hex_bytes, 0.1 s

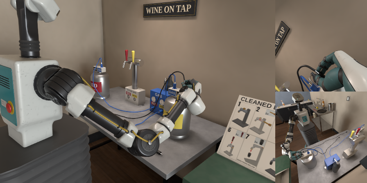R 260 302 1043, -45 -2 89, 88 -20 44, 9, tips 17 36 123, 23 60 124, 5 61 125, -10 43 56, -22 41 51. Base. Camera 1363, 0 32 95, 100 -1 0

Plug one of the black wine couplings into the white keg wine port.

7E07F78037FF8097E4FFF800800800800800800800800800800800800800800800800800800
